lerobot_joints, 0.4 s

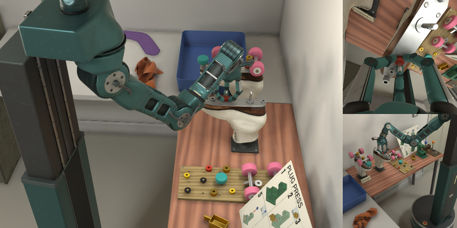R joints -51 36 91 28 -96 144, 360 428 247, 0 0 -100, 13 -99 0, 18, tips 0 -17 152, 15 9 152, -15 9 152. Torso joints 751. Base. Camera 466 -884 1261, -18 75 -64, 98 22 -2
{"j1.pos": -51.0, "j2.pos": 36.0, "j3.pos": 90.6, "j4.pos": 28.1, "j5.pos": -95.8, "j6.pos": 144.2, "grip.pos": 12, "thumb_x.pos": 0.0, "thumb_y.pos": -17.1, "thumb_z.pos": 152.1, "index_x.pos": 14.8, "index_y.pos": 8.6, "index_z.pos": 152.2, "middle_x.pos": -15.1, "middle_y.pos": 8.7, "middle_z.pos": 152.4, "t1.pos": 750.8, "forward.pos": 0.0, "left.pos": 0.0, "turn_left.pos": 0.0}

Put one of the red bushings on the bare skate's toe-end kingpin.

{"j1.pos": -51.1, "j2.pos": 37.4, "j3.pos": 91.1, "j4.pos": 28.1, "j5.pos": -97.9, "j6.pos": 145.3, "grip.pos": 16, "thumb_x.pos": 0.0, "thumb_y.pos": -20.9, "thumb_z.pos": 152.1, "index_x.pos": 16.9, "index_y.pos": 9.9, "index_z.pos": 152.0, "middle_x.pos": -17.2, "middle_y.pos": 10.0, "middle_z.pos": 152.2, "t1.pos": 750.9, "forward.pos": 0.0, "left.pos": 0.0, "turn_left.pos": 0.0}
